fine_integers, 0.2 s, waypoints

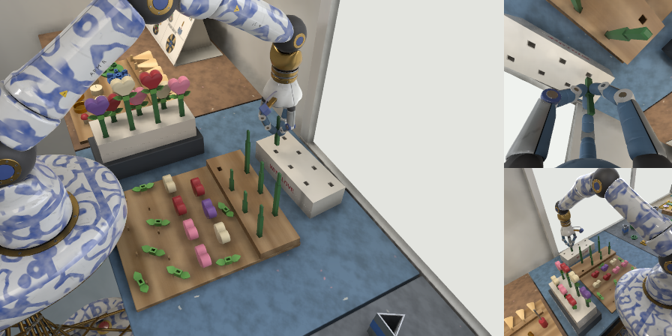R 630 23 140, 0 0 -100, 2 100 0, 6, tips 0 -10 146, 10 5 146, -10 6 147. Base. Camera 131 -592 792, 40 58 -71, 84 -54 4
62993,2266,14015,-271,-31370,58,551,0,-967,14587,976,525,14646,-1011,551,14652,0,0,0

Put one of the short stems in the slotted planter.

62978,2223,13949,-268,-31442,103,0,0,-756,14549,348,309,14340,-370,307,14357,5,-5,0
